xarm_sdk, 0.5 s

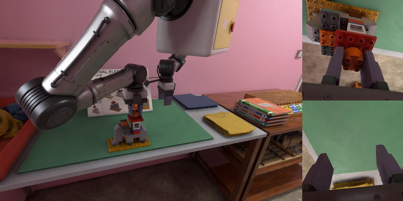R 158 -81 181, 0 0 -100, 79 -61 0, 71. L 198 114 176, 0 0 -100, -61 -80 0, 30. Base. Camera -194 586 486, 51 -77 -38, -83 -56 4
right.set_servo_cartesian([157.9, -81.0, 181.4, 180.0, 0.1, 52.4])
right.set_gripper_position(641)
left.set_servo_cartesian([197.7, 114.3, 176.2, -179.9, 0.0, -37.3])
left.set_gripper_position(274)
base.move(0.0, 0.0, 0.0)

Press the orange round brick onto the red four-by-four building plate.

right.set_servo_cartesian([157.9, -80.6, 181.6, 180.0, 0.1, 52.4])
left.set_servo_cartesian([198.2, 113.1, 164.9, -179.9, 0.0, -37.8])
left.set_gripper_position(0)
base.move(0.0, 0.1, 0.0)
